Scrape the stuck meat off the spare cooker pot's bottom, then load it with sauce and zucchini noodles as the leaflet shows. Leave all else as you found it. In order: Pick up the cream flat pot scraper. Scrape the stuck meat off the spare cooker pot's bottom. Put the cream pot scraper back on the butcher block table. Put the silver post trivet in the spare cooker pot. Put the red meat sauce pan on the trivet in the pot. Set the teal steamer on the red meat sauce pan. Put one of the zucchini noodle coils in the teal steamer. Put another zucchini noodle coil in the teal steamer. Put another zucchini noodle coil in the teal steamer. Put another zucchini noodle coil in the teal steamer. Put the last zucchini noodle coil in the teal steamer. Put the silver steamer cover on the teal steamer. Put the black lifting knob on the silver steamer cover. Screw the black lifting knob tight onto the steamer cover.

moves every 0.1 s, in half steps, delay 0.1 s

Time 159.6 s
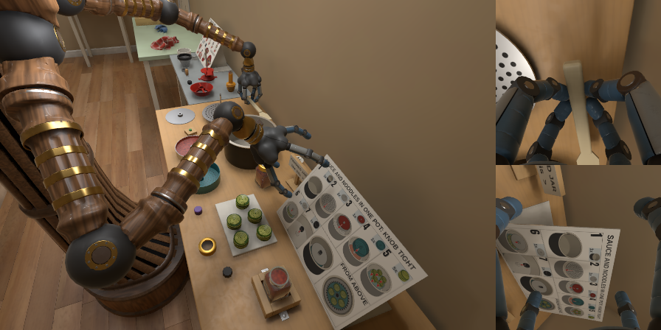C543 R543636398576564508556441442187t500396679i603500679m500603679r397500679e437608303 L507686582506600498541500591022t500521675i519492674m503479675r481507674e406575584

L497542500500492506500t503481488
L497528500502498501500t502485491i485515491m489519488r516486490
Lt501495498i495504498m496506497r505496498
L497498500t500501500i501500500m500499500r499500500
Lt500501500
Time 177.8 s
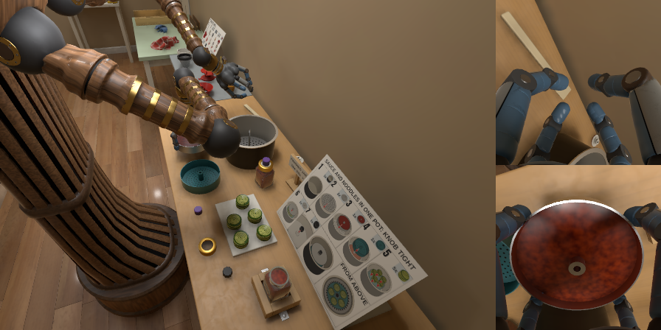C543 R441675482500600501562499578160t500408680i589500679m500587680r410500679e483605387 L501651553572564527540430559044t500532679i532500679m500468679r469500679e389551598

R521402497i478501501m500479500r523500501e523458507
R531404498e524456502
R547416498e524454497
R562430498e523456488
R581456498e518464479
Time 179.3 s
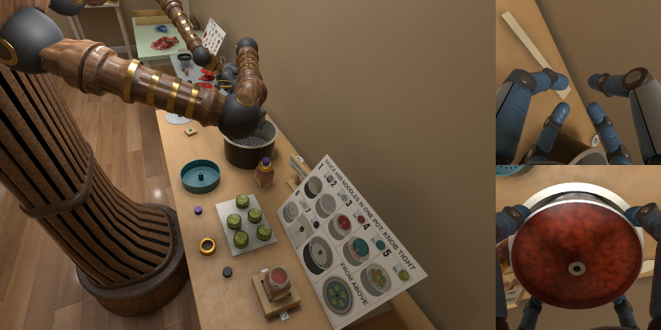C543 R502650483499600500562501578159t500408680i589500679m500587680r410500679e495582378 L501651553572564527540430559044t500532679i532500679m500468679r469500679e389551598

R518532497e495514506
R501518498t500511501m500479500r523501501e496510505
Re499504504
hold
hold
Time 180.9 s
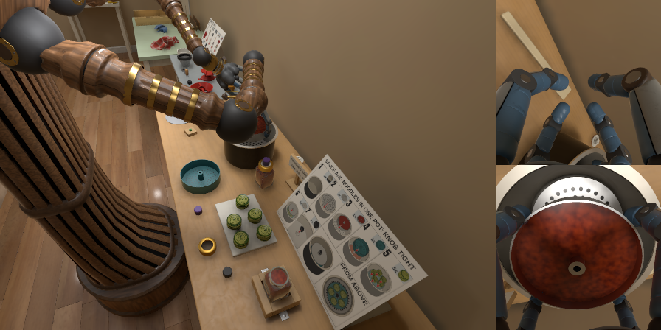C543 R507662484500600500562500578159t500408680i589500679m500587680r410500679e493587380 L501651553572564527540430559044t500532679i532500679m500468679r469500679e389551598

R497554497e491522508
R497550497e491522508
R497552497e489524509
R498550496e489524509
R498550496e488524511
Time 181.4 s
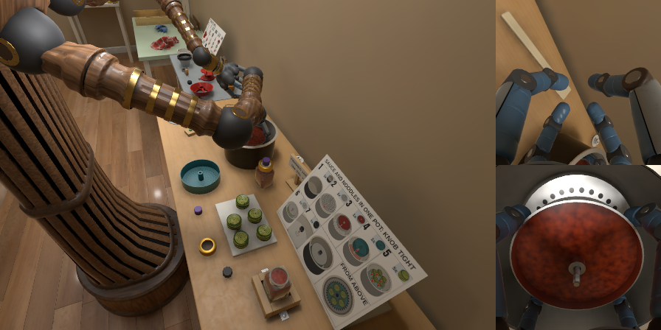C543 R507677484500600500562500578159t500408680i589500679m500587680r411500679e490592381 L501651553572564527540430559044t500532679i532500679m500468679r469500679e389551598

R497548497e488522511
R498538499e491516511
R497528497t500508501i483502501m499485501r517501501
Rt500503501i494501501m500495501r506500501
Rt500499500i501500500m500501500r499500500
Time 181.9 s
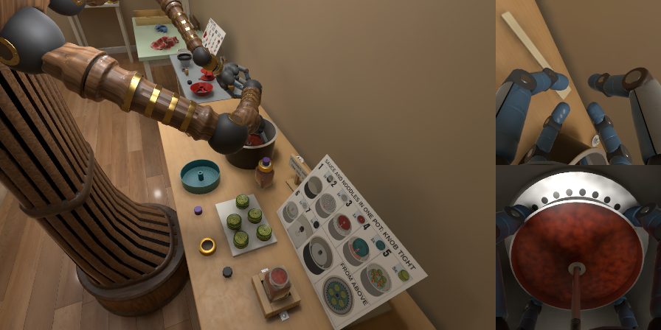C543 R506688484500600500562500578160t500408680i589500679m500587680r410500679e487598383 L501651553572564527540430559044t500532679i532500679m500468679r469500679e389551598

R500498497t500499500i501500500m500501500r499500500
Rt500498500i502500500m500501500r498500500
Rt500498500i502500500m500502500r498500500
Rt500495500i506500500m500506500r495500500
Ri507500500m500508500r494500500
R498490496
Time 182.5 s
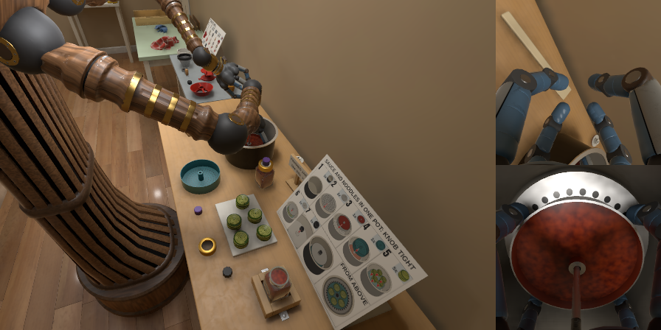C543 R506688484500600500562500578168t500404680i593500679m500592680r406500679e487598382 L501651553572564527540430559044t500532679i532500679m500468679r469500679e389551598

R498468496t500499499m500504499
R500446497m500503499 L495494488
R498430499t500500499e517468499 L486486464497502500500
R497422500e518462500 L474482438494506500500
R498418499m500503499e517464501 L465486418493508499500
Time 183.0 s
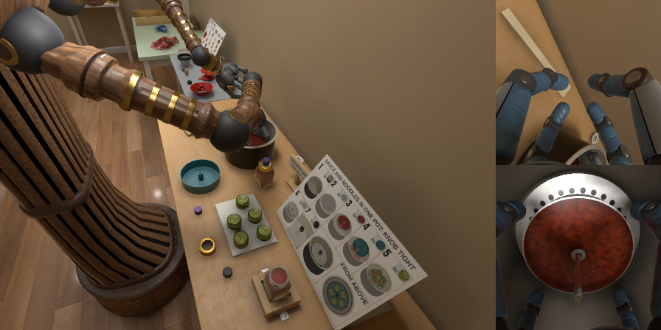C543 R506676483500600500562500578176t500401679i599500679m500597679r402500679e491592380 L499649548572565525541431560044t500532679i532500679m500469679r469500679e389551598

R499418492500498497500t500506500i497500499m500498499r503500499e515464492 L463490408491506498500
R502414473500498487500t500511501i492500500m500491500r509500500e516458472 L461494404491506498500
R505418451503500479500t500512500i489500500m500488500r511500500 L461496404493508499500
R508436426504500474500t500508500i488500500m500488500r512500500 L461496404493510499500
R513456408502500473500t500505500i489500500m500488500r512500500 L461496404490510499500
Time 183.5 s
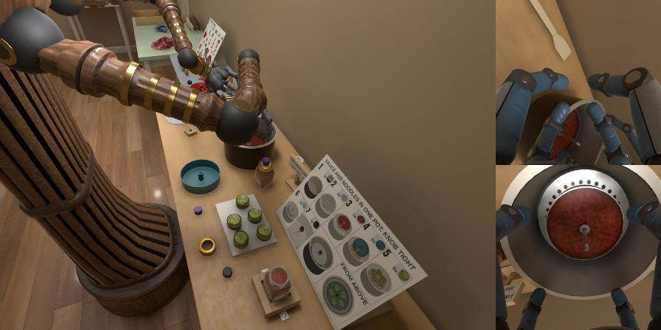C543 R507656478510600501562493578159t500411679i591500679m500590679r410500679e494583373 L490648526574565516544435562044t500532679i532500679m500468679r469500679e392557596

R515472397501500474500t500503500i489500500m500488500r512500500e488478403 L461496404489508501500
R515482397501500474500t500505500i488500500m500488500r512500500e482480401 L461498404489508501500
R515490397501500474500t500507500i488500500m500488500r512500500e474486401 L463498405490508502500
R515494397501502474500t500509500i488500500m500488500r512500500e465490399 L461500407489508507500
R516496395501502474500t500509500i488500500m500488500r512500500e458490398 L463498405490508515500
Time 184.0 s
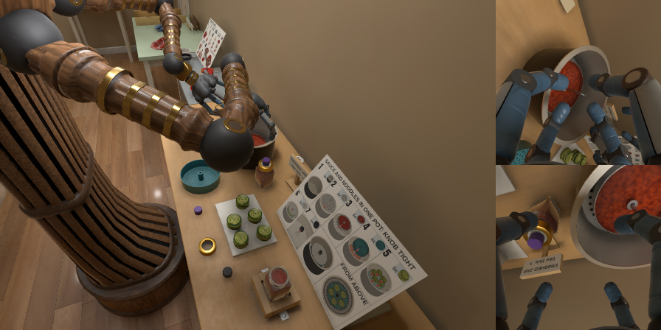C543 R513648449537593504557474578129t500421679i571500679m500570679r430500679e487578339 L479647496574567503551442564044t500532679i532500679m500468679r469500679e401569589

R515500397501500474500t500509500i495500500m500495500r505500500e453490402 L464500406495506522500
R515502397502500473500t500510500i495500500m500495500r505500500e444490399 L463502405498506530500
R516502395502500473500t500512500i496500500e436490403 L464504406500506534500
R515504397502500473500t500504500i490500499m500491499r509500499e429490405 L466506408501504535500
R513506398502502473500t500501500i499500500m500499500r501500500e423492408 L464510409503504537500
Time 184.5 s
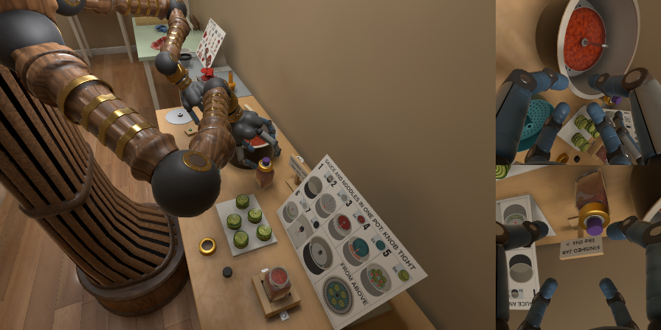C543 R519648420559580506548458577103t500438679i561500679m500560679r440500679e470575310 L469648471555583496566459563044t500532679i532500679m500468679r469500679e422571572

R513506398502502473500t500502500i501500500 L466516410503504537500
R514510407502500476500i502500500 L468522415501504535500
R510514427501500480500 L468530417501504535500
R505514454502500486500 L471542423504504535500
R501508480501500493500 L475558431504504535500
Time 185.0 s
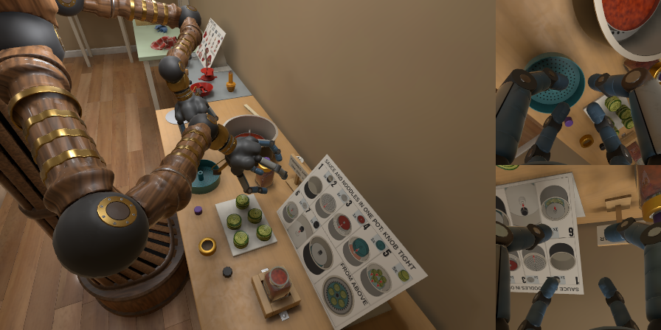C543 R523650397574567508539448576100t500440679i559500679m500559679r441500679e452575294 L460654448528596497577480560044t500532679i532500679m500468679r469500679e436576554

L482564448504504532500
L488560471501502527500
L493546489500502518500
L496522499e502506491
hold
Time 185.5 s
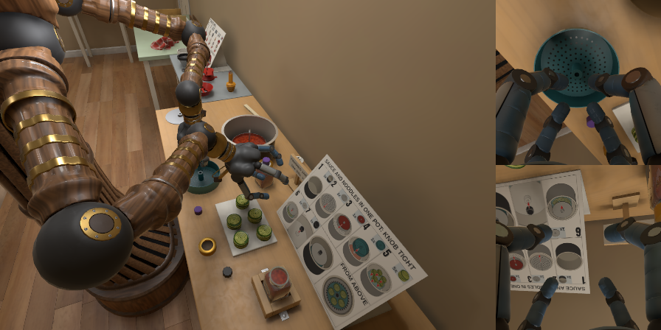C543 R524651395576564508537447576100t500440679i559500679m500560679r440500679e448576292 L455670436500600500582500557044t500532679i532500679m500468679r469500679e441585538

R497498500
hold
hold
hold
R496498505e509496505 L497500503
L496500505
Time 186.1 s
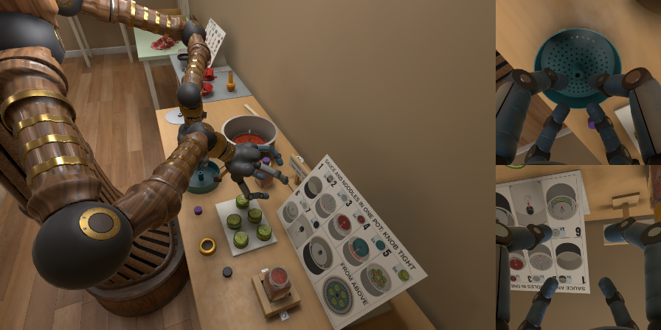C543 R524651395576564508537447576100t500440679i559500679m500560679r440500679e448576292 L455671436500600500582500557044t500532679i532500679m500468679r469500679e441584538

hold
hold
hold
L497532500
L497564500t500497500i497500500m500503500r503500500
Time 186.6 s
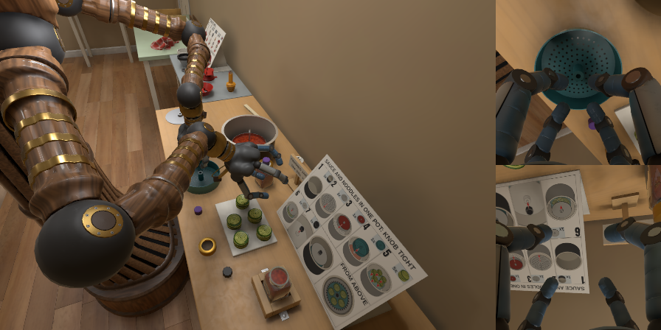C543 R524651395576564508537447576100t500440679i559500679m500560679r440500679e449575292 L455672437500600500582500557044t500532679i532500679m500468679r469500679e441585539

R497498503 L497572500t500497499i496500499m500504499r504500499
L497562500t500492497i490500496m500511496r511500496
L497552500t500498499i498500499m500502499r502500499
L496540502t500496499i495500498m500505498r506500498
L499520502t500502502i504500502m500496502r496500502
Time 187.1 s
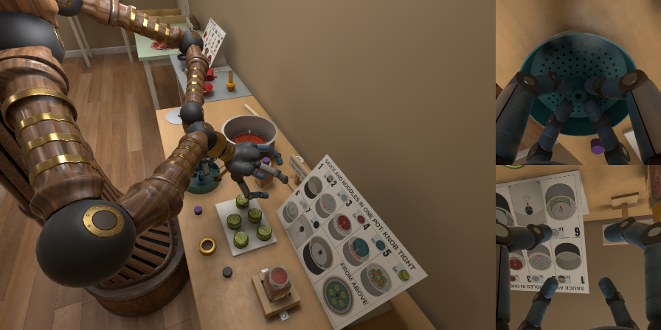C543 R524651395576564508537447576100t500440679i559500679m500560679r440500679e449576292 L455689436500600500582500557031t500526677i525500677m500475677r475500677e438593536

Lt500501500i500500501m500501500r501500500
L497500500t500503501i504500502m500496502r496500502
Lt500498500i500500501m500500501r500500501
Lt500492501i494500501m500506501r506500501
Lt500489500i489500500m500511500r511500500
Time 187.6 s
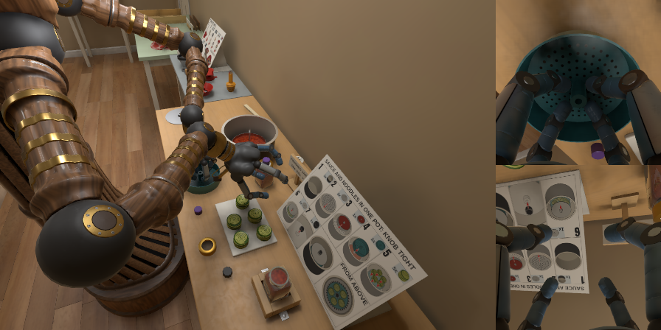C543 R524651395576564508537447576100t500440679i559500679m500560679r440500679e449576292 L455691436500600500582500557033t500526678i527500679m500474679r474500679e438595536

Lt500489500i488500500m500511500r511500500
Lt500496497i493500496m500507496r507500496
Lt500491493i485501490m500514490r514500490
Lt500487490i480501485m500519486r519500486
Li479500486m500519487r520500487
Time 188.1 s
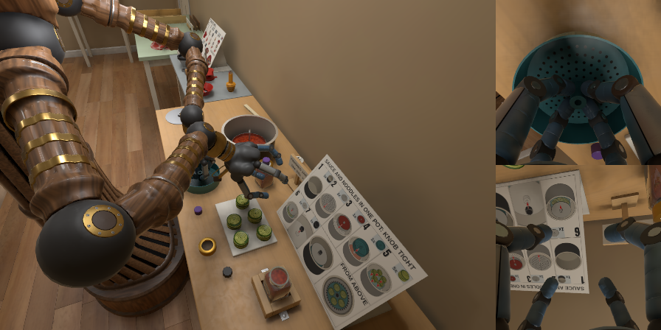C543 R524651395576564508537447576100t500440679i559500679m500560679r440500679e449576292 L455691436500600500582500557016t500518677i519500678m500483677r483500677e437595536

L499498502t500486492m500519488
Lr520500487
Lm501519488
L496494502r520501487
L497470503e509480502
L499442502
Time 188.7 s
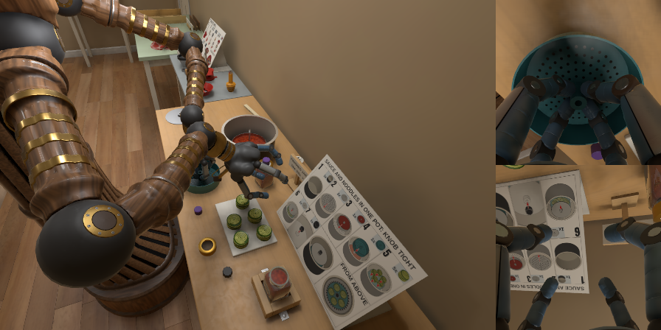C543 R524651395576564508537447576100t500440679i559500679m500560679r440500679e449576292 L455691436500600500582500557015t500518677i519500677m500483676r483500677e437595536

L502414504t500485491i478500486m501520487r522501486
L506398508t500484490i476501485m501522486r523501485
L514392515t500482489i473501483m501525484r526501483
L519394521t500481488i473500482m501525483r527501482e513442522
L531402532e509440526
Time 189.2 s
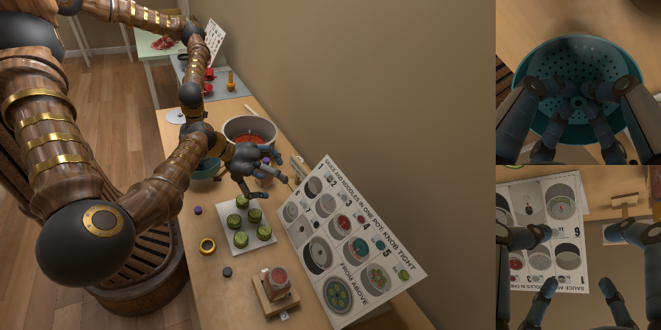C543 R524651395576564508537446576100t500440679i559500679m500560679r440500679e449576292 L457668438501600500582500557015t500518677i518500677m500483676r483500677e441584540

L543410542e504442529
L555426552e496450536
L563440562e490458539
L571460568e486468538
L575476572e486476532
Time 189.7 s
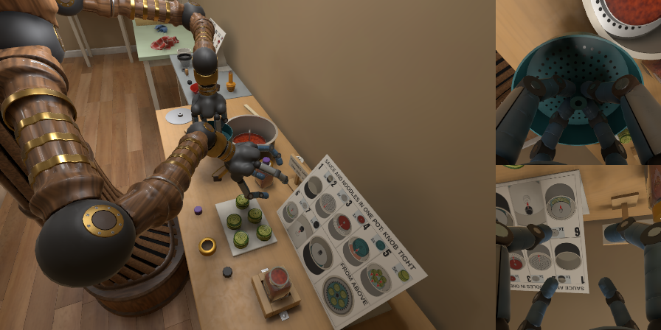C543 R524651395576564508537446576100t500440679i559500679m500560679r440500679e449576292 L470646450500600500582500557015t500518677i518500677m500483676r483500677e440569550

L578490575e485482530
L577498573e486488525
L577502573e489492519
L577508573e492498512
L574522571i473501482m502525484e495504506
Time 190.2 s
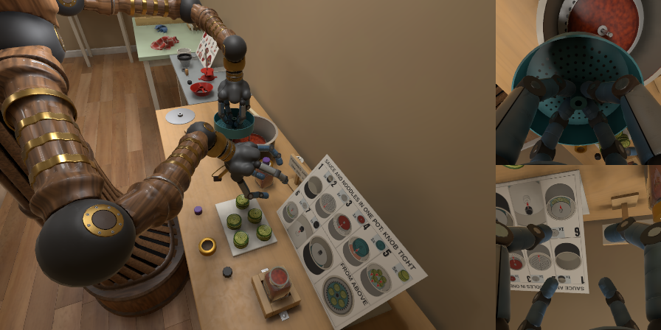C543 R524651395576564508537447576100t500440679i559500679m500560679r440500679e449575292 L491644470499600500582501557015t500518677i518500677m500483676r483500677e436564558

L566534564
L542538544
L516536519
L500522503
hold
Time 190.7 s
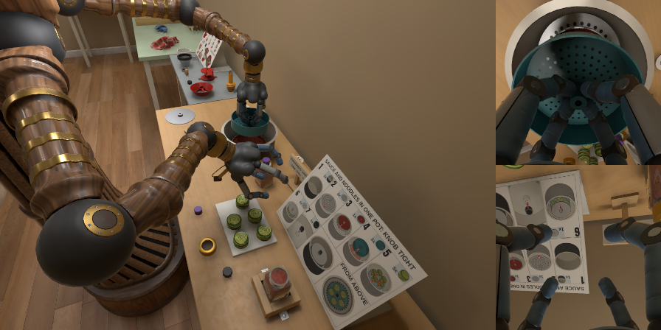C543 R524651395576564508537447576100t500440679i559500679m500560679r440500679e449575292 L506653484499600500582501557015t500518677i518500677m500483676r483500677e435568559

hold
hold
L497504500r526502482
L498510499
L498512499
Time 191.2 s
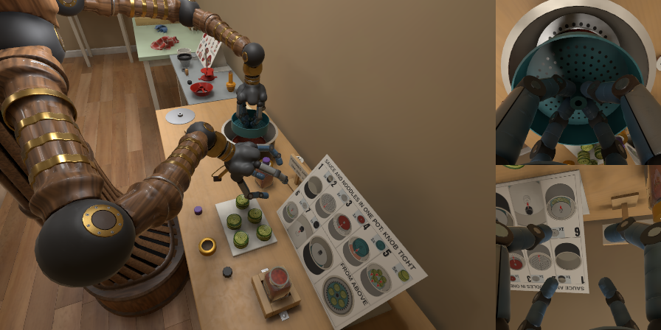C543 R524651395576564508537447576100t500440679i559500679m500560679r440500679e449575292 L506654484500600500582500557015t500518677i518500677m500483676r483500677e435569559

L497508500
L496508502
L496506502
L497502500
hold
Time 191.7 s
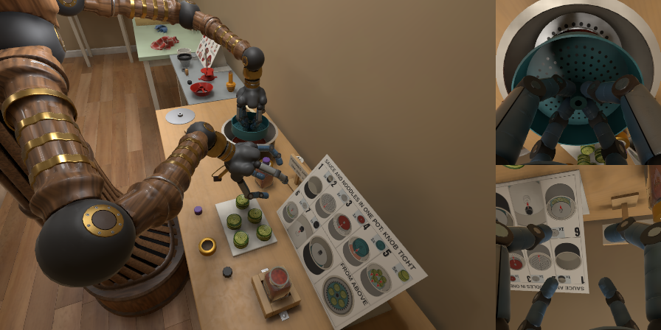C543 R524651395576564508537447576100t500440679i559500679m500560679r440500679e449575292 L506658483500600500582500557015t500518677i519500677m500483676r483500677e435571558

Li472500481m503524484r526503482
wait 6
L496524502
L496552502e500526487
L497564500e501530483
L497560500e500530484
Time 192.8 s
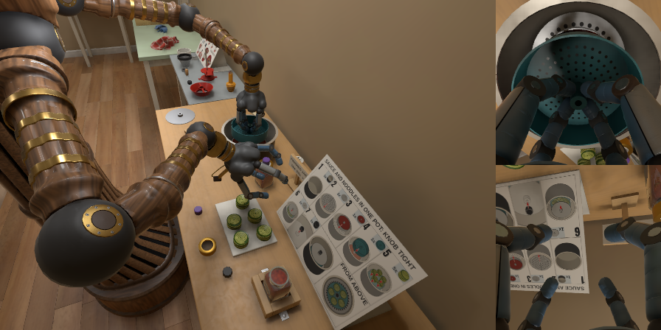C543 R524651395576564508537447576100t500440679i559500679m500560679r440500679e449575292 L506664483500600500582500557015t500518677i519500677m500483676r483500677e434574557

L496548502t500480487m502524485r526503483e500526487
L496534502t500485491i478500487m502518489r520502488
L497516503t500495497i492500496m501506497r507501496
Lt500501500i501500500m500499500r499500500
L497494500t500501500i501500500
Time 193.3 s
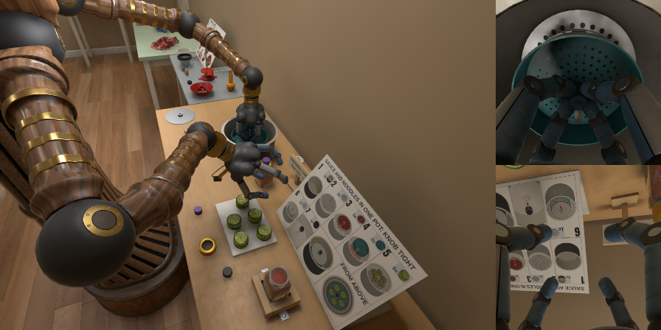C543 R524651395576564508537447576100t500440679i559500679m500560679r440500679e449575292 L506676483500600500582500557017t500519677i519500677m500482677r482500677e434579555

Lt500502500i501500500m500499500r499500500
Lt500502499i502500499m500498499r499500499
Lt500506500i506500500m500494500r494500500
Ri501500500 Lt500508501i509500501m500491501r490500501
Rt500494502i511500502m500506502r489500502 Lt500507502m500491502
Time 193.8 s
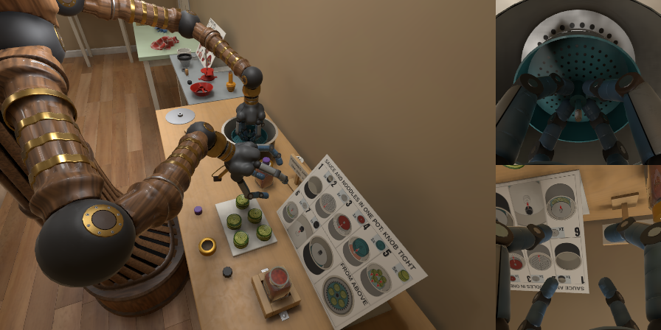C543 R524651395576564508537447576100t500440679i559500679m500560679r440500679e449575292 L506675483500600500582500557024t500523677i523500677m500479676r479500677e434579555

Rt500479504i531500502m500522504r469500502 Lt500504501
Rt500462502i559500495m500536502r441500495 Lr497500501
Rt500460498i568500481m500536499r432500481 Lt500501500
Rt500476497i546500482m500529496r455500483 Lt500501500
Rt500487497i528500483r472500483
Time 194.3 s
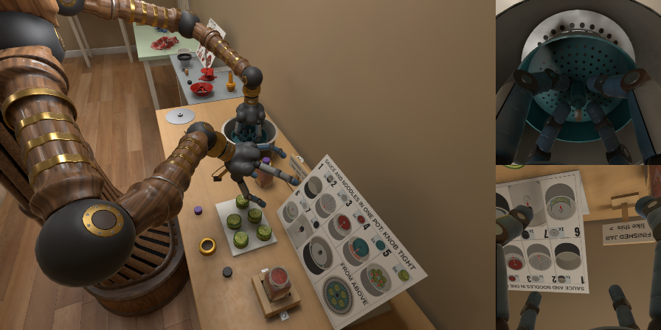C543 R524651395576564508537447576171t500402682i617500676m500593682r383500676e449575292 L506675483500600500582500557040t500530679i530500679m500470678r470500679e434579555

Rt500494498i513500490r487500490
Rr492500493
Rt500505500i503500497m500499500 L499496502
Rt500514500m500493500 L499478502
Rt500513500m500489500 L497452503t500502500i503500500m500497500r498500500
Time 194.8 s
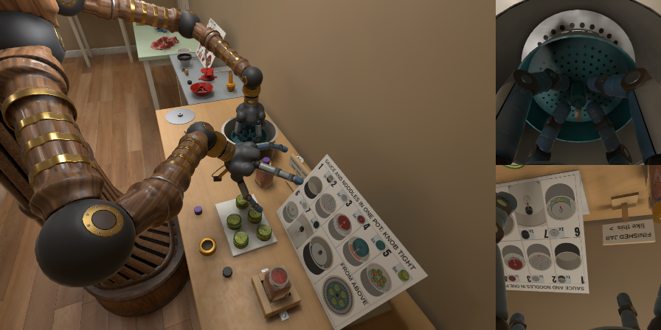C543 R524651395576564508537447576195t500391679i645500658m500609679r355500658e449575292 L506675483500600500582500557041t500530679i530500679m500470678r470500679e434579555

Rt500509499m500489499 L495428509
Rt500506500m500490500 L492416519i502500500r498500500e499456523
Rm500489500 L484424547e485456540
R497498500t500505500m500488500 L476440577e465464557
R494506498498500509500t500506500m500489500 L471460596502500494500e447476568
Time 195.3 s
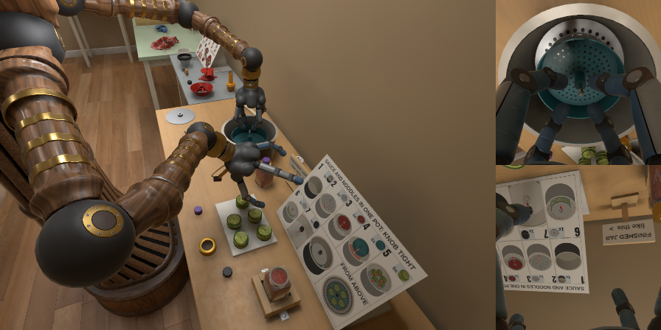C543 R524651395576564508537446576165t500407679i646500657m500592679r354500657e449575292 L505657488501600500582499557045t500532679i533500679m500467678r468500679e432570562

R488514495497500521500t500507500m500489500 L468474602509500487500e440476570
R487520491498500530500t500507500m500488500 L465488602513500479500e432480571
R485526487497500534500t500508500m500488500 L465494602516500472500
R485528487496500536500t500508500m500488500 L465496602517500467500
R483526489496500539500t500508500m500488500 L465498602517500467500
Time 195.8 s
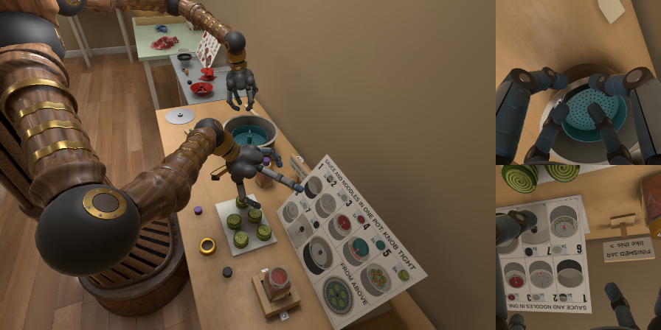C543 R521657393562578507547456577136t500418679i646500657m500573679r354500657e453568293 L497651516517598509581481556045t500532679i533500679m500467678r467500679e413563583

R485526487496500539500t500508500m500488500 L466502602517500467500
R485528487496500539500t500508500m500488500 L467504603517500467500
R485528487496500539500t500510500m500488500 L466504602519498466500e400506543
R486528488496500536500t500512500m500487500 L466506602519498466500
R486528488496500536500t500512500m500488500e538476530 L465514602519500466500
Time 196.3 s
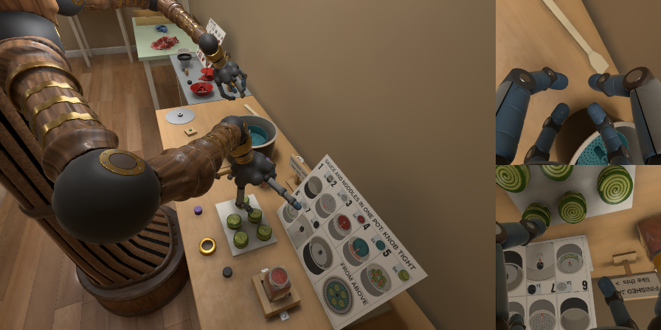C543 R516665389531595503559478578104t500432679i646500657m500555679r354500657e462556297 L490651544546585524569449551045t500532679i533500679m500467678r467500679e386563598

R485528487497500537500t500512500m500494500e537482531 L467522598517500467500
R488522490497500531500t500512500m500496500e529496527 L475530576515500473500
R491518492498500524500t500512500e523508525 L483536548513500479500
R497510495498498514500t500504499i499500501m500492498r501500501 L491526523506500487500
Rt500501500i500500501m500499500r500499500 L495510506502500494500
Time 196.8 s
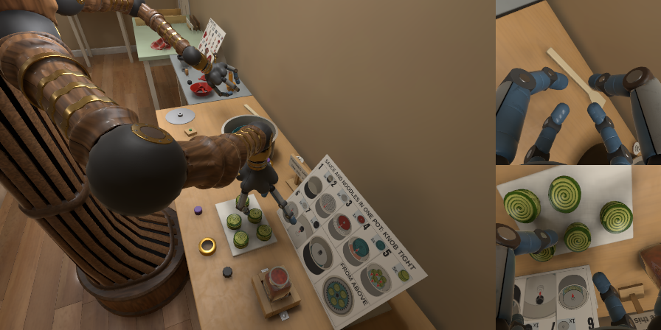C543 R512673386501600501562499578071t500453679i646500657m500544679r354500657e469554304 L483658568567566536552425541046t500532679i533500679m500467678r467500679e358574602

R497498497t500503500m500501500r499500500
L498498499
hold
hold
hold
R498500499 L498500499
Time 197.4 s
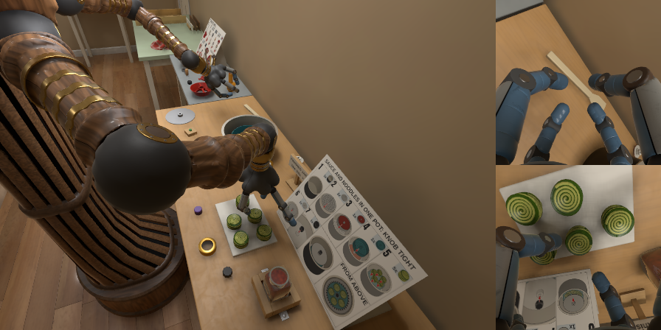C543 R512673386500600500562500579067t500456679i646500658m500543679r353500657e469554304 L483658568568564536551424541046t500532679i533500679m500467678r467500679e358575602

hold
hold
hold
R499524502500494500500
R497550503500490500500t500502500m500498500
R497558503500490500500t500503499m500495499r502500501
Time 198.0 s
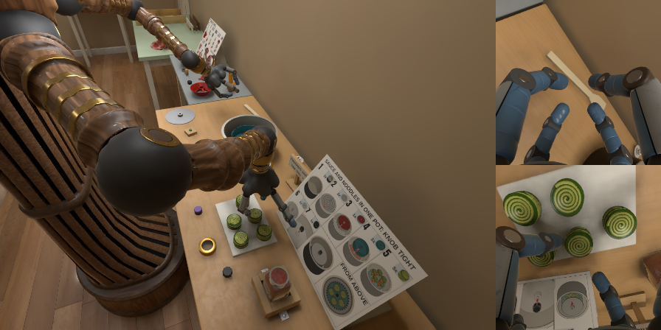C543 R512677386500600500559500581067t500456679i646500658m500543679r353500657e469555304 L483658568568564536551424541046t500532679i533500679m500467678r467500679e358575602

R499550502t500502500m500498500r501500500e508532515
R500538500t500503499i499500501m500496498r501500501e510524516
R497528500t500500501i500500499m500501500r499500499
R497514500
Ri501500499m500502501
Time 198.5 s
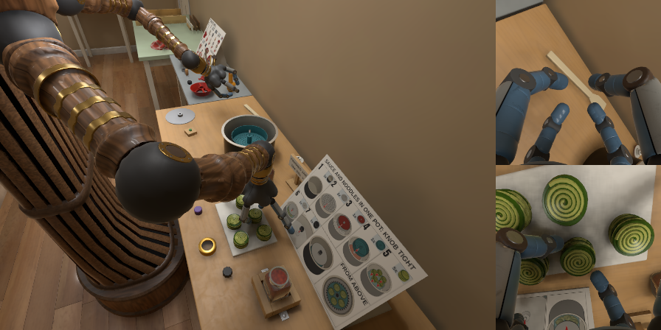C543 R512689386500600500557500582061t500459679i645500658m500540678r355500658e471563307 L483658568567564536551424541046t500532679i533500679m500467678r467500679e358575602

hold
Rt500504500m500499501r499500500
R498500499t500506499m500496500
Rt500506500m500495500
Rt500504500m500495500
Rt500501500m500499500
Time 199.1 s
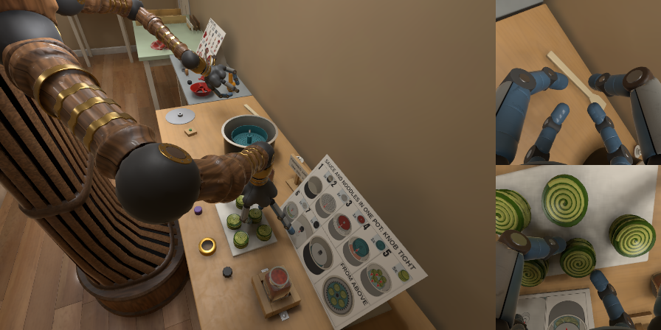C543 R512689386500600500557500582054t500464679i646500657m500538679r353500657e471564307 L483658568568564536551424540046t500532679i533500679m500467678r467500679e358575602

Rt500504498i498500502m500494498r501500501
Rt500501500i500500501m500498500r501500500
Rt500503499m500496499
Rt500506498i496500503m500492497r503500502
Rt500509496i492500507m500488495r505500504
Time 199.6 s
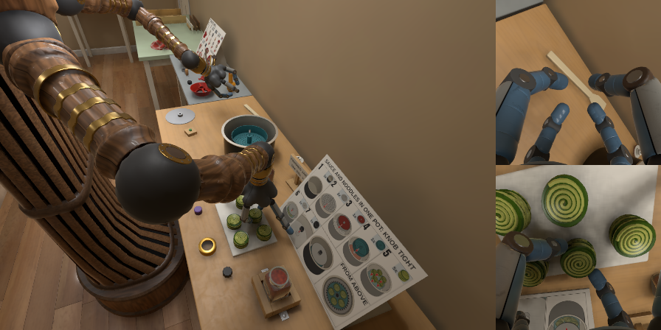C543 R512689386500600500557500582048t500467679i645500658m500535679r359500662e471564307 L483658568568564536551424540046t500532679i533500679m500467678r467500679e358575602

Rt500507497i491500507m500490496r506500505
R497494500t500505498i493500505m500492497r505500504
R497476500i494500504r504500503
R498452499i492500505m500493498
R500426503500498500500i493500505m500494498e504454495
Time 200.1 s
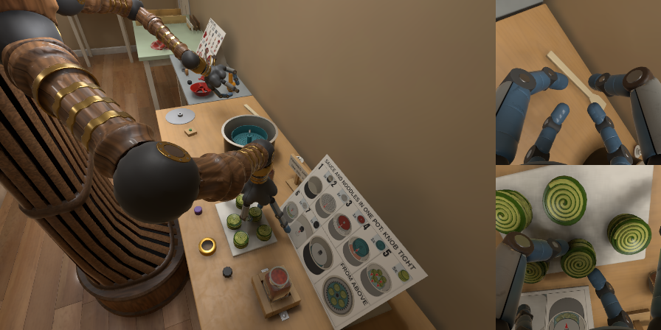C543 R512686387500600500557500582045t500468678i632500669m500533678r368500669e471563307 L483658568568564536551424540046t500532679i533500679m500467678r467500679e358575602

R499408510502498501500t500504499i494500504e505442497
R499404523502500504500t500503499i498500501m500495498r500500499e510444503
R500408537503500505500i502500498r498500499e517452514
R501418554t500502499m500497499r497500497
R503428568502498504500i502500499r493500495
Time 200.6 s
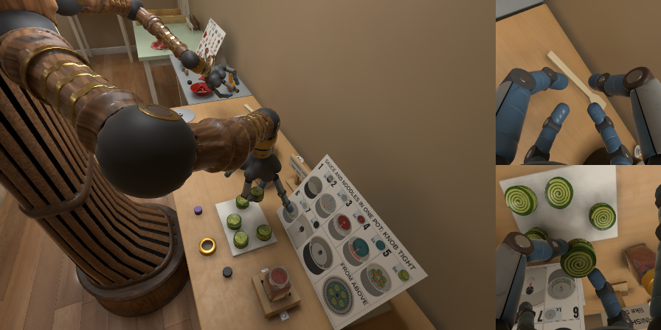C543 R512662393498600502556499583046t500468678i627500672m500533678r371500671e471548306 L483658568568564536551424540046t500532679i533500679m500467678r467500679e358575602

R502442581503498505500i502500499m500498499r492500494
R503454589t500502499i503500498r492500494e546488560
R503466592502500504500i503500497r493500495e549494568
R505476596502500504500i503500498m500497499e551508575
R503486598502500504500t500503499i501500499m500495498r496500497e547514577
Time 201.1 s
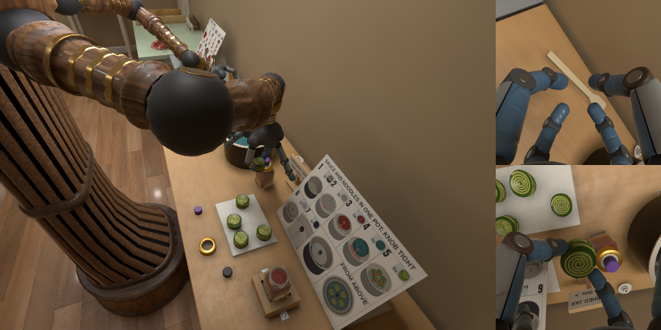C543 R513649416494600504556500583047t500467678i631500669m500534679r365500667e482543319 L483658568567564536551424541046t500532679i533500679m500467678r467500679e358575602

R502492599503498503500i498500501r499500499e545514580
R502496599503498503500t500504499i496500502r501500501e541516582
R502498599503500503500i497500502e536522584
R505500599503500503500i498500502r502500502e532524585
R503504598503500503500t500503499r501500501e528526587
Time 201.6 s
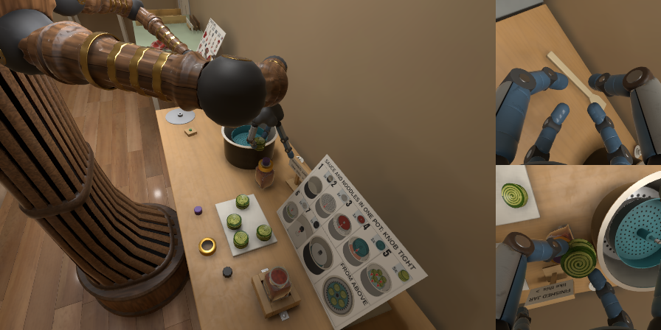C543 R515647444491599505555501583046t500468679i629500670m500534678r364500666e493547341 L483658568567564536551424541046t500532679i533500679m500467678r467500679e358575602

R502508596504500501500i499500500m500496499e524524586
R503510595504498501500t500502499i502500499m500497499r498500498e520524588 L498498499
R505520593503498503500i504500497r497500498e516530592
R503530586503500503500t500501499i505500497m500498499r497500497e510536584
R502534557504500501500i505500497r499500499e503534555
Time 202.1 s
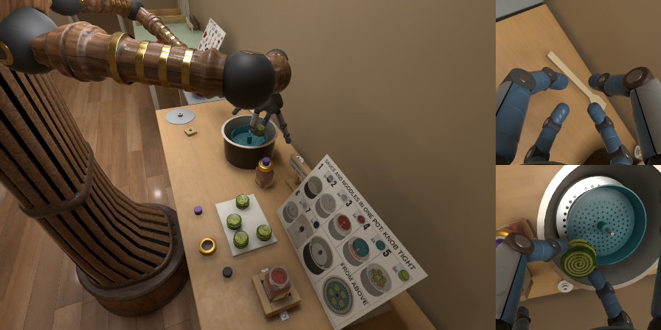C543 R516653473487599507554501584047t500467679i631500669m500534679r363500665e500555370 L483659568567564536551424541046t500532679i533500679m500467678r467500679e358575602

R500532524i505500497e499528528
R499520502t500503499i501500499m500495499r503500502e500516513
Rt500505499m500494498r505500503
Rt500505498i496500502m500493497r507500505
Ri494500504m500494498r508500505
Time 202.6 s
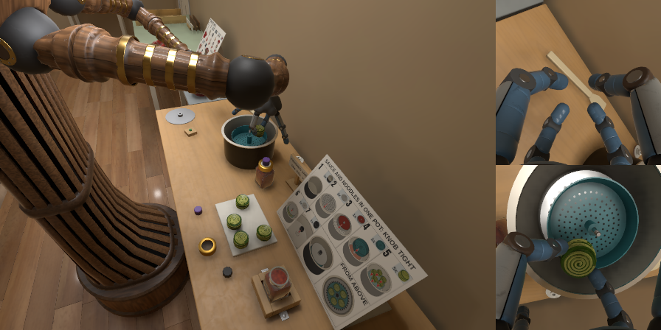C543 R516658476487599508554500584046t500468679i634500667m500534679r367500667e500558373 L483658568568564536551424541046t500532679i533500679m500467678r467500679e358575602

R500502500t500502499m500496499r505500503
R502524501i499500501m500497499r500500499
R502546501i503500498r496500497
R502558501i505500496m500497499r494500496
R498558499t500501500i506500496m500498499r494500496e494536516
